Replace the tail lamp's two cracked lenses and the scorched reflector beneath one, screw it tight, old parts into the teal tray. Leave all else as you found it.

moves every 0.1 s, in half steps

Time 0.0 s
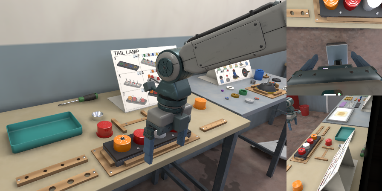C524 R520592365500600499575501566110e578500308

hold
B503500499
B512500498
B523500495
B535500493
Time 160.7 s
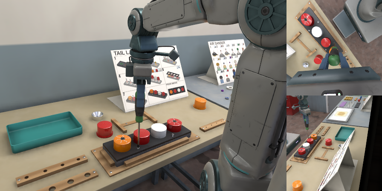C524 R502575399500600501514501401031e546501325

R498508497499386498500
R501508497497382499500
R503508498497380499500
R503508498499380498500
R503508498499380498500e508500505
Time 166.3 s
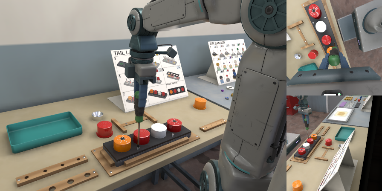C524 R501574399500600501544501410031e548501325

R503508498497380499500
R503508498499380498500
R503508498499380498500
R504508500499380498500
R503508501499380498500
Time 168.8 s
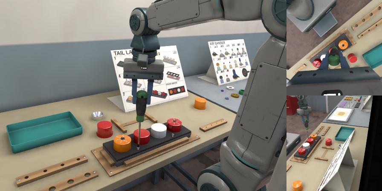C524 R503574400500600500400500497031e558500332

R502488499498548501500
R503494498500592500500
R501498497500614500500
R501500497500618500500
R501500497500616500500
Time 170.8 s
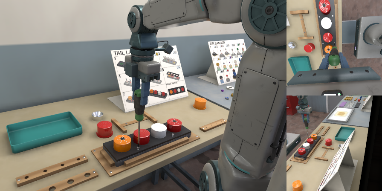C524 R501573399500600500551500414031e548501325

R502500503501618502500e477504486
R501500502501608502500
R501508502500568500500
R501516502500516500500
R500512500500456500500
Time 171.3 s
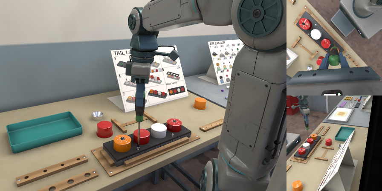C524 R502574400500600501496501400031e544502323

R498508497500408500500
R498508497499384498500
R501508497497380499500
R501508497497380499500
R503508498499380498500
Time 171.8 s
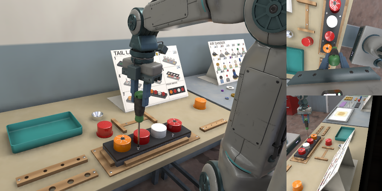C524 R502574399500600500585500447031e549501326

R503508498499380498500
R504508500499380498500
R506508501499380498500
R504508502499380498500
R503508501501380497500e504500507
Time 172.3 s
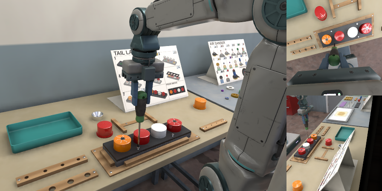C524 R502574398499600499591501542031e553500328

R501508502501380497500e505500504
R501508502502380499500e506500506
R502508503500380500500
R502506503500380500500
R499506503502378499500
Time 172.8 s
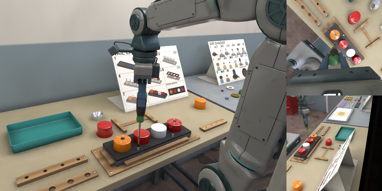C524 R503574399500600499504501600031e555500330

R499506503502378499500
R499506503500380500500
R502506503500380500500
R501506502500380500500
R499506503500380500500
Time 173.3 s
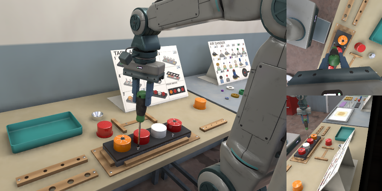C524 R503574399500600500408500538031e557500331

R499506503499388498500
R499506503499428498500
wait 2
R500506500500498500500
hold
R500504500
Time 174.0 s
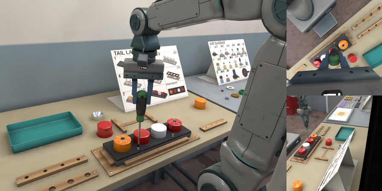C524 R503574400500600500400500497031e558500333

R500490500
R500472500
R494450499500502500500
R482440498498508501500
R447460496494520502500
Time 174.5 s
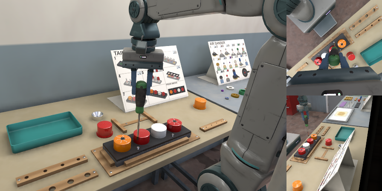C524 R502567399500600500400500498031e558500332

R415488493489532502500
R396504493488538503500
R395506492488540503500
R396506491489540505500
R396508493489538505500
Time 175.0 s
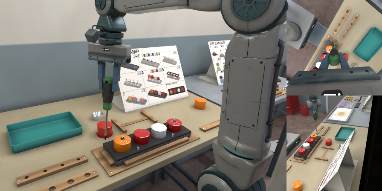C524 R475564397496599490406500533031e546500348

R395510492485538510500
R394514490481540515500
R394514490480540517500
R393516493479538519500
R393516493480538520500
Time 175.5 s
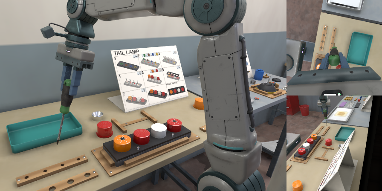C524 R447568395479595477424499565031e533504361

R397518495480538520500
R420538497481532519500
R449562502483522518500
R482578509486512516500e501508531
R505580511490504514500
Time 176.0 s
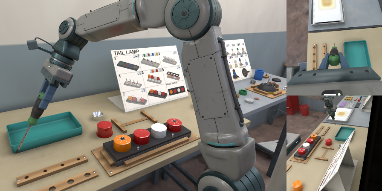C524 R428578395460587470442501581031e526508369

R514568510493500512500
R514552507
R523542514
R532540524
R540548529502500496500
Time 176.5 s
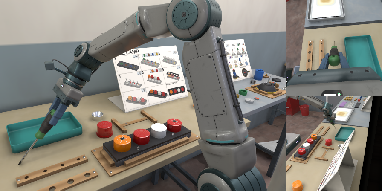C524 R434595399453582467443500582032e528509375

R539554527505500492500
R537556524505498492500
R533558522504498495500
R529564519504500495500
R524564515506500494500
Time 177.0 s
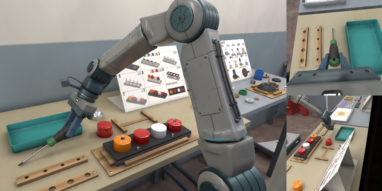C524 R443610405456584469442500581032e528512380

R518560512
R513554509503500493500
R509544506503500493500
R505530504
R504516502
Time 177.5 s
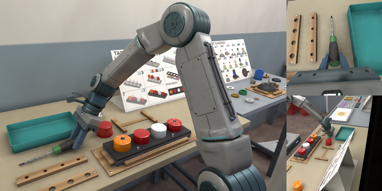C524 R446623407459586470442500581032e526516386

hold
hold
R501502502502502496520
hold
R499500498
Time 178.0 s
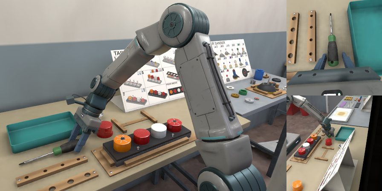C524 R446624407459587471443500582051e525516386

hold
hold
hold
R503466501500500500506
R508432502
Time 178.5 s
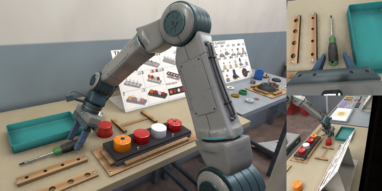C524 R446619407460587471443500582057e526515384

R529420505504500495500
R553428509508500490500
R580450513510500486500
R598474515512500482500
R605494518513500480500
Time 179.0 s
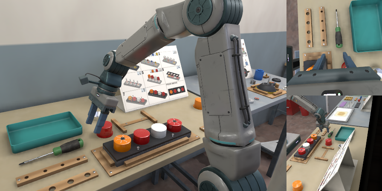C524 R465605410470593480443499582057e536506370

R605500515513500480500
R606502517513500480500
R607502519513500480500
R607502519515500479500
R607500519515500479500
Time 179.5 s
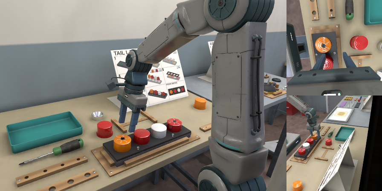C524 R494605415487599492443499582057e544502359

R596500516511500481500
R585500514511500484500
R567502512509498487500
R549500509507498488500
R528500506
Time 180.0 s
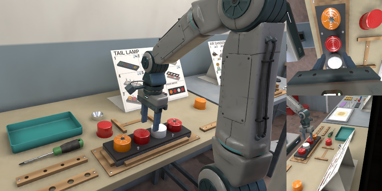C524 R513605418500600500442500582057e548500352

hold
hold
hold
R498506501500502500540
R498512501500502500540
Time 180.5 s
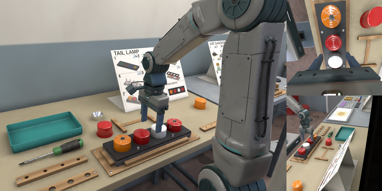C524 R513605418500600500443500582075e548500352

R500516500500500500535
R500520500
R500524500
R500526500
R500530500
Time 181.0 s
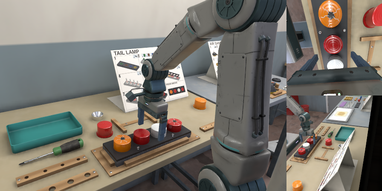C524 R513612418500600500443500582110e547501356

R500532500
R500530500
R500524500
R500514500
hold
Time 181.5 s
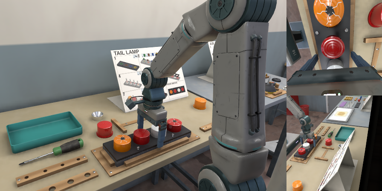C524 R513618418500600500443500582110e545502360

hold
R500498500500500500460
R500500500500500500460
R500500500500500500460
R500500500500500500490
R500500500500500500490
R500500500501500502490
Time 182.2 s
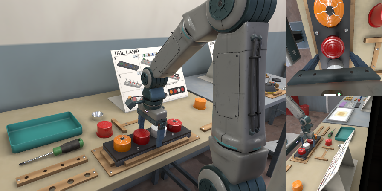C524 R513618418500600500443500582100e545502360

hold
hold
hold
hold
R500494500
R500486500
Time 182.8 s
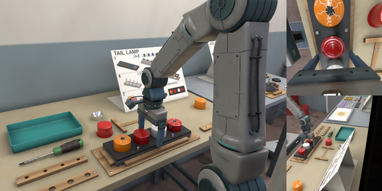C524 R513618418500600500443500582100e546502360

R500482500
R500484500
R500488500
hold
hold
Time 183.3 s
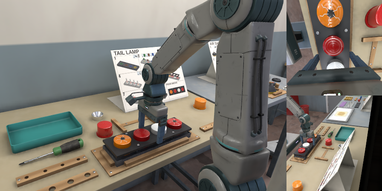C524 R513614418499600500443500582100e546501357

hold
R501474502
R500450504
R499442524
R499450553
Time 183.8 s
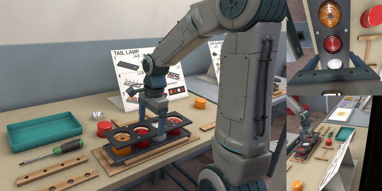C524 R513606420499600501443499582100e548500354

R497472583499502498500
R496490600
R494500609
R495500610
R496500608
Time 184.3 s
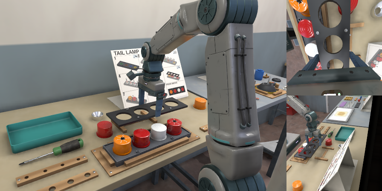C524 R512602446500600499443501582100e543506374

R494504606
R497524588
R496546564
R498560534
R499560510
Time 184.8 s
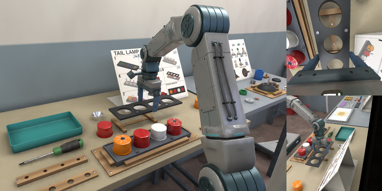C524 R511609466500600500443500582100e539516392

R499550498
R499536498
R499526498
R502516499
R500508500
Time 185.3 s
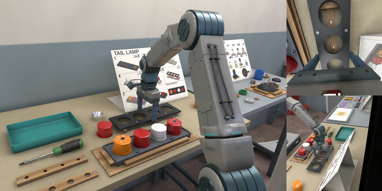C524 R511621467500600500443500582100e538518395

hold
R500500500
hold
R500502500500500500510
hold
R500500500
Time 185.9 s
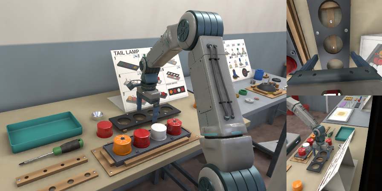C524 R511621467500600500443500582110e538519396

hold
hold
hold
R503470498
R508440490
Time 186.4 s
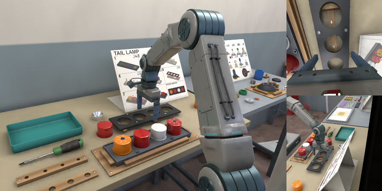C524 R511617467500600500443500582110e538518395

R523426473
R537436455
R549456440
R557478430
R562492427
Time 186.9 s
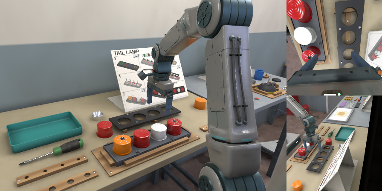C524 R523605452500600500443500582110e545507378

R560496428
R555498434500498500500
R548498441
R537498455
R527500468
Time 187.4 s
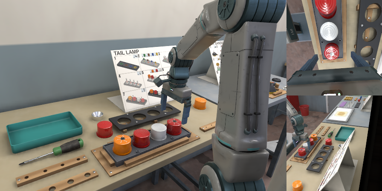C524 R536605436500600501443499582110e550502362

R515500483
hold
hold
hold
hold
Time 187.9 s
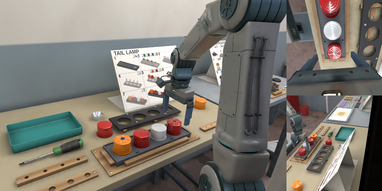C524 R537605435500600500443500582110e551501360

R498524501500500500468
R497548502
R499554503
R500542500
R500522500
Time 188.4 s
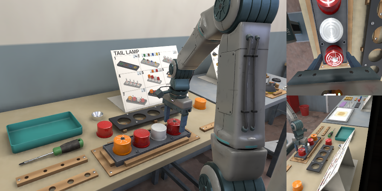C524 R537615435500600500443500582078e550503366

R500508500
R500500500
hold
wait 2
R500500500500500500460
R500500500500500500460
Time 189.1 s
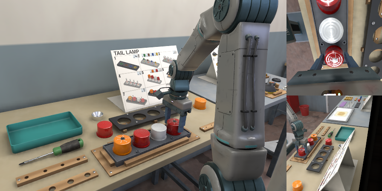C524 R537615435500600500443500582057e550503366

R500500500500500500460
R500500500500500500490
R500500500500500500490
R500500500500500500490
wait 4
R500478500
R498454501
R487436499
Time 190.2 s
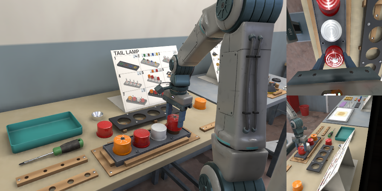C524 R536609435500600501443499582057e550502364

R469432501
R439452501499502498500
R410480501
R395498503
R393500504499502503500
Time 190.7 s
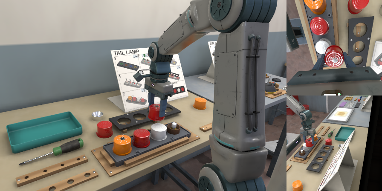C524 R518601436501600500443501582057e547502363

R394500502
R394500502
R394500502
R395500503500502500500
R397502502
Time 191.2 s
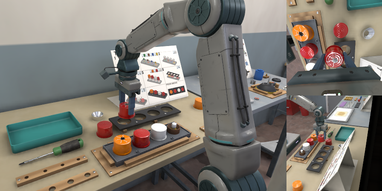C524 R490601436500600499445501583057e538506372

R395506503
R395508503501500502500
R396512501501502502500
R396512501e436536527
R397512502
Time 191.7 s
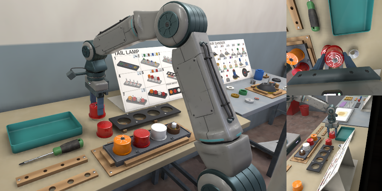C524 R459603437500600499446501584057e523515382

R397514502
R398514504501502502500
R404512502
R416510502
R435508502
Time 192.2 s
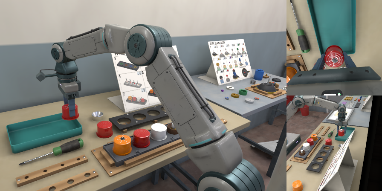C524 R433607438500600500446500584057e505528388

R453506502500502500500
R476502499
R493500500
hold
hold
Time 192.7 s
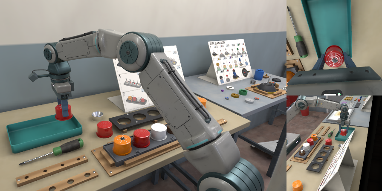C524 R429607438500600500447500585057e500533390

R500526500
R500550500501500502500
R500552500
R500538500
R500526500
